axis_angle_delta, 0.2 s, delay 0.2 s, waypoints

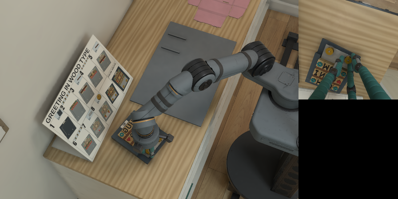R 490 362 36, 0 1 -100, -83 56 1, 29. Base. Camera 142 884 1644, 24 -40 -88, -91 -41 -6

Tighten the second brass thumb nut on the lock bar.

position: 0.1 -0.1 0.0; rotation: 0.00 0.00 1.00 29.3; gripper: 3.0
base: 0.0 0.0 0.0
